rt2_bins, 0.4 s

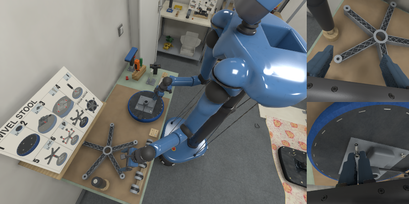R 394 -72 110, 35 16 -92, -42 91 0, 9. L 470 513 225, 63 13 -77, 21 -98 0, 94. Base. Camera 310 678 1129, 7 -57 -82, -97 -22 7

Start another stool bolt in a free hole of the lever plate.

0 127 128 121 130 119 128 254 128 128 128 128 128 128 0 128 128 128
